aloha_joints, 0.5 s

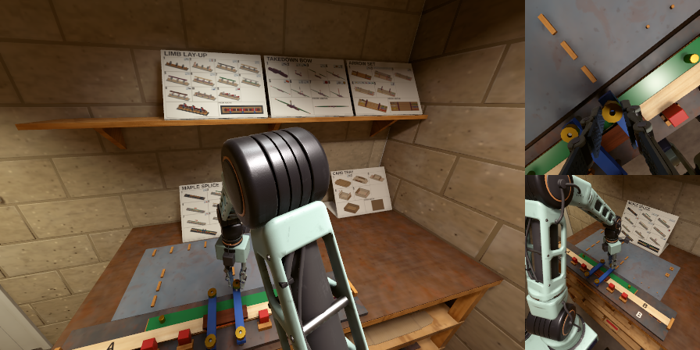R joints -27 21 -14 115 7 46 -148, 439 105 112, -2 -1 -100, -40 -92 1, 29. Torso joints 418. Base. Camera 10 113 691, 90 -21 -39, -23 -97 0
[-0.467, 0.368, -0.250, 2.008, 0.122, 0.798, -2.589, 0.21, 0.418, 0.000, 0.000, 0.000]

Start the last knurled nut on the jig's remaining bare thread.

[-0.465, 0.399, -0.241, 2.010, 0.126, 0.757, -2.585, 0.13, 0.418, 0.000, 0.000, 0.000]
